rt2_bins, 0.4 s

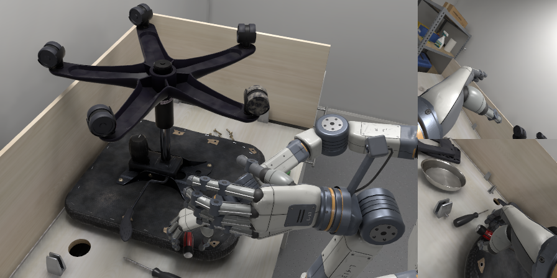R 600 77 82, 12 5 -99, 93 36 13, 45, tips 15 17 124, 21 77 125, 4 77 125, -12 77 121, -28 80 110. L 468 314 581, 94 -33 -7, -34 -90 -28, 96, tips 15 12 123, 21 -106 124, 4 -106 125, -13 -107 122, -28 -104 102. Camera 344 779 1033, 23 -74 -63, -95 -32 3

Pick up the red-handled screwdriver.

0 127 127 124 128 128 128 134 128 128 128 128 128 128 128 128 128 128 128 128 128 128 128 128 128 128 128 128 128 0 128 128 128 128 128 128 128 128 128 128 128 128 128 128 128
